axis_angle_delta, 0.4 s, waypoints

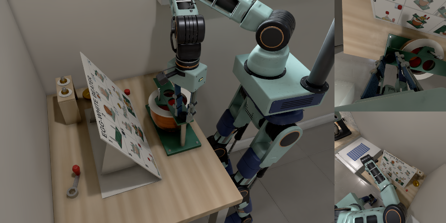R 377 137 171, 0 0 -100, 58 -82 0, 32. Base. Camera 574 720 758, -17 -70 -69, -97 24 0

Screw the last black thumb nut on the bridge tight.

position: -0.1 0.0 -0.1; rotation: 0.01 0.00 1.00 10.6
